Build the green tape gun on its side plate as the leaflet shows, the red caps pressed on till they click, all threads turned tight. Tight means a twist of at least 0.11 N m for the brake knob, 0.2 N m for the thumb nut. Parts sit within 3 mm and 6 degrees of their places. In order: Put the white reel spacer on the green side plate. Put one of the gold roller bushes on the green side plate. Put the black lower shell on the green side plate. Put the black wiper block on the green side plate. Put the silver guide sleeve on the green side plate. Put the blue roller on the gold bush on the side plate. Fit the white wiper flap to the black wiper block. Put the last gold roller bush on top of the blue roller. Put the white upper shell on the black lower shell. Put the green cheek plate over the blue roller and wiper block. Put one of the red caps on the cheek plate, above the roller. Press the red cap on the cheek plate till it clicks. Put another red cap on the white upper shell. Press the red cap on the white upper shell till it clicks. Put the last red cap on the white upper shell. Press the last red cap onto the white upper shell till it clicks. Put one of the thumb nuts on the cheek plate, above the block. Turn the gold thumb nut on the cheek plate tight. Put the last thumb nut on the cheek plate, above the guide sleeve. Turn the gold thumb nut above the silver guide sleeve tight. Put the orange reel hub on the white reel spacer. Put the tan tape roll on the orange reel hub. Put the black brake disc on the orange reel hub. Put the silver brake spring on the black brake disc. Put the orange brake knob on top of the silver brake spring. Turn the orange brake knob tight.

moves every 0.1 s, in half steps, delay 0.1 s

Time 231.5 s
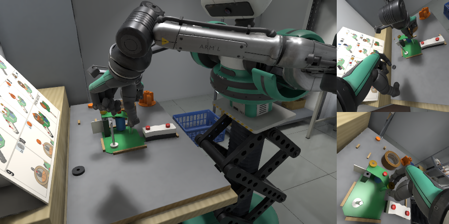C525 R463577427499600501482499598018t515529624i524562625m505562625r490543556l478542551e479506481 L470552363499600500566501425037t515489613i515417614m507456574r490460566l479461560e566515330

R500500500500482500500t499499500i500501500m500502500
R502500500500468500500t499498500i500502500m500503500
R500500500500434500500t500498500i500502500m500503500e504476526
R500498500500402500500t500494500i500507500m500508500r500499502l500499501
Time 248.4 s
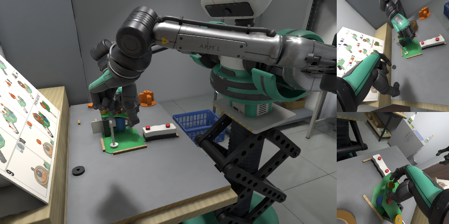C525 R462577427500600501576500435035t514522624i524572625m506572625r490540566l479539560e471529518 L470552363499600500566501425037t515489613i515417614m507456574r490460566l479461560e566515330

R502502496502384500500
R500500498502384500500e505494392
R502498498502384500500e514468401
R502498498504388502500e521450417
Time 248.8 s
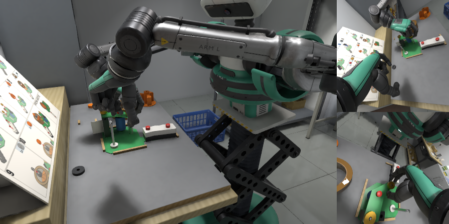C525 R462577427501600499599499514035t514522624i524572625m506572625r490540566l479539560e470530495 L470552363499600500566501425037t515489613i515417614m507456574r490460566l479461560e566515330

R502498498504426504500
R500500500504472502500
hold
hold
